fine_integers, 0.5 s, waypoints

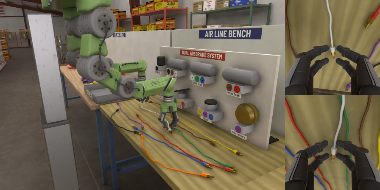R 471 -90 830, 0 0 -100, 97 -25 0, 19, tips 18 -17 147, 18 17 146, -18 16 147, -18 -17 146. L 507 313 870, 0 0 -100, -99 -16 0, 18, tips 18 17 147, 18 -17 146, -18 -17 146, -18 17 146. Base. Camera -154 -1059 1360, 42 86 -28, 89 -44 -4
47138,-9010,82979,24830,19182,37,1855,1845,-1732,14659,1842,1723,14643,-1842,1634,14656,-1842,-1680,14635,50732,31303,87043,-23942,20316,-52,1758,1842,1677,14670,1842,-1681,14644,-1842,-1680,14645,-1842,1697,14645,0,0,0

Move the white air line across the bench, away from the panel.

48486,-7201,82032,25882,17721,-187,1835,1844,-1757,14670,1842,1780,14676,-1842,1654,14728,-1842,-1718,14638,51504,29089,82819,-25201,18730,121,1802,1842,1753,14694,1842,-1715,14655,-1842,-1714,14656,-1842,1731,14656,20,-14,-2
